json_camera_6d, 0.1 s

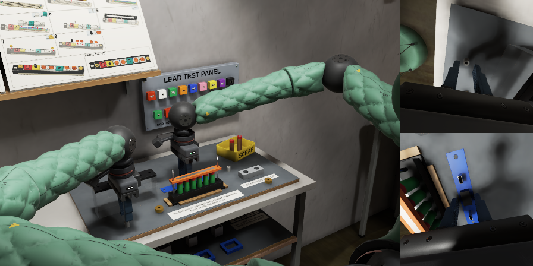R -46 140 1259, 2 92 39, -49 -33 81, 31. L -199 217 1050, 3 92 38, -49 -32 81, 27. Camera 656, -3 -92 -39
{"right": {"position": [-0.046, 0.140, 1.259], "rotation": [-0.873, 0.206, -0.443, -0.488, -0.327, 0.810], "gripper": 0.031}, "left": {"position": [-0.199, 0.217, 1.050], "rotation": [-0.870, 0.209, -0.447, -0.493, -0.322, 0.808], "gripper": 0.027}}

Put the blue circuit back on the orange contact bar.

{"right": {"position": [-0.047, 0.151, 1.263], "rotation": [-0.873, 0.206, -0.443, -0.488, -0.327, 0.809], "gripper": 0.031}, "left": {"position": [-0.198, 0.217, 1.050], "rotation": [-0.870, 0.209, -0.447, -0.493, -0.322, 0.808], "gripper": 0.027}}
